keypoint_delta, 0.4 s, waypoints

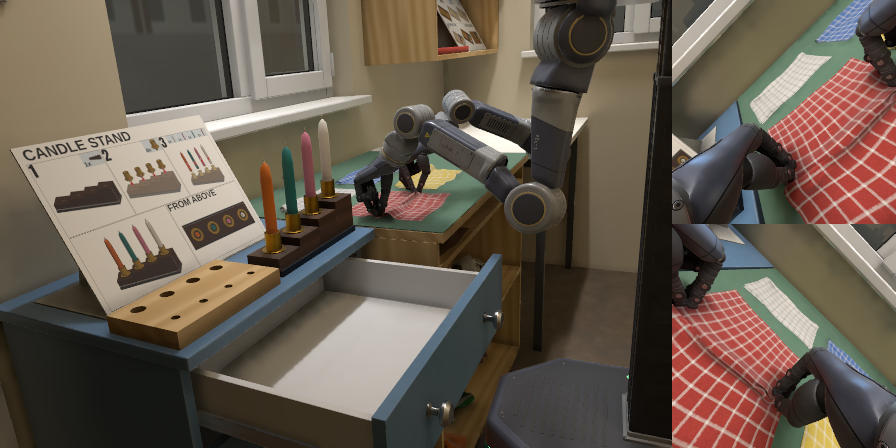R 178 344 1412, -1 100 0, -94 -1 34, 0, tips 12 35 123, 23 45 124, 6 48 124, -10 42 57, -22 41 51. L 71 345 1236, 0 100 0, 79 0 -61, 0, tips 16 -40 126, 25 -50 126, 7 -47 126, -10 -40 66, -21 -39 60. Base. Camera 1121, -2 29 96, 100 8 0

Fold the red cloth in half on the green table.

R499499500500499501500499501t506530487i495488494m498488493r500502499l500500500 L499498500500501501500501501t503463483i493517492m498514490r500500496l501500496 B500500500
